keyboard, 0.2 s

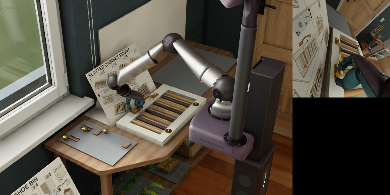R -72 1326 1906, 1 100 0, 86 -1 52, 27, tips 15 25 124, 24 66 125, 6 68 125, -10 42 57, -22 42 52. Base. Camera 1382, -1 55 83, 100 1 0

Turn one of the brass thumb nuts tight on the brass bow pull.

> q23 z3 ring 0 0 4 little 0 -1 1
